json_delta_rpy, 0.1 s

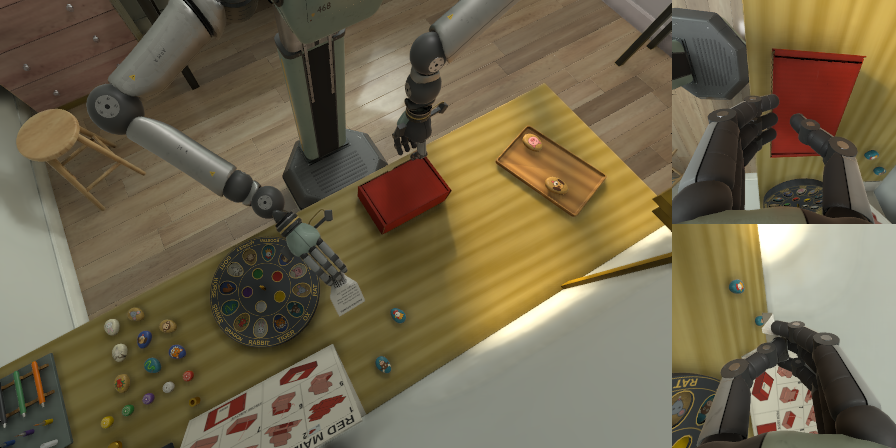R 652 -316 198, 90 27 -33, 35 0 94, 0, tips 0 -6 144, 23 -4 143, 0 6 148, -23 -4 143. L 437 40 160, 10 0 -99, 99 0 10, 14, tips 0 16 145, 23 -15 146, 0 -15 146, -23 -15 147. Base. Camera 799 -362 976, -31 13 -94, 48 88 -4

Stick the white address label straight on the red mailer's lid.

{"right": {"position": {"x": -13.1, "y": 21.5, "z": 0.5}}, "left": {"position": {"x": 24.0, "y": -7.6, "z": 2.2}}}
